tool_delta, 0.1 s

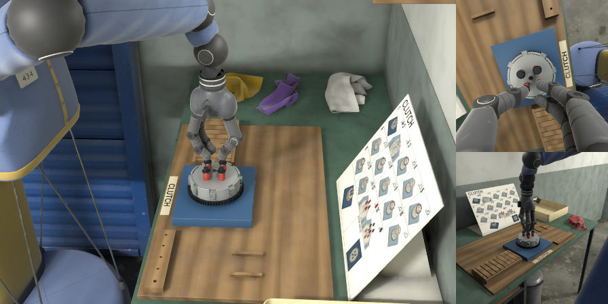R -54 860 1295, 0 100 0, -92 0 40, 12, tips 0 -18 177, 15 17 178, -15 17 178. Base. Camera 1805, -2 56 83, 100 3 0

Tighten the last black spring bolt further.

R500506499501500449499t500500500i500500500m500501500 B500500500
